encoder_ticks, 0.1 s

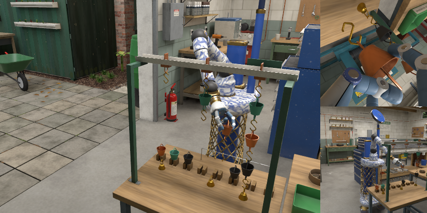R joints 31 43 44 122 -36 -17 -27, 582 177 318, 56 56 -61, 25 58 77, 48, tips 0 29 102, 32 13 149, -31 14 148. Torso joints 571. Base. Camera 1788 507 910, -80 -47 -37, -51 86 0
2406,2541,2551,3438,1640,1859,1744,48,0,29,102,32,13,149,-31,14,148,571,0,0,2048

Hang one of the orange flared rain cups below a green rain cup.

2408,2487,2522,3428,1706,1857,1772,33,0,28,102,17,10,146,-16,12,145,571,0,0,2048
